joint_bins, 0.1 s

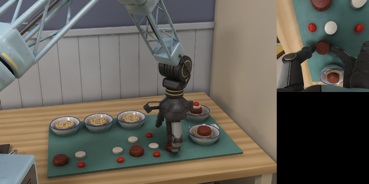R joints 31 56 -1 87 2 38 -45, 701 -393 22, 0 1 -100, 98 21 0, 44, tips 0 -35 176, 30 122 160, 0 32 178, -30 122 160. Torso joints 588. Base. Camera -419 -373 665, 92 8 -38, 8 -100 -1

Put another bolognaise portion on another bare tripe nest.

128 128 128 128 128 128 128 45 128 128 128 128 126 129 128 127 127 128 126 129 128 128 128 128
